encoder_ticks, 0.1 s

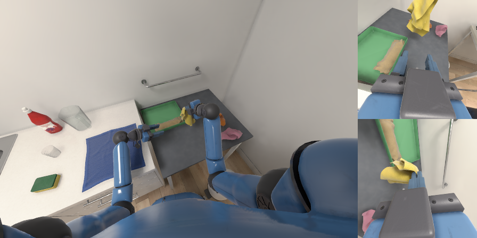R joints 0 11 127 15 -88 -103, 587 -155 1078, 74 26 -62, 59 21 78, 2. L joints 1 3 109 59 -81 -61, 522 35 987, 36 -84 -41, -92 -39 0, 48. Torso joints 693. Base. Head -10 52. Camera 104 -13 1611, 60 -11 -79, -17 -98 0
2044,2167,3497,2219,1045,877,2,2060,2078,3289,2720,1132,1357,48,693,0,0,2048,1933,2641

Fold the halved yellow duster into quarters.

2049,2167,3503,2227,1046,875,4,2060,2085,3263,2741,1117,1324,48,693,0,0,2048,1933,2641
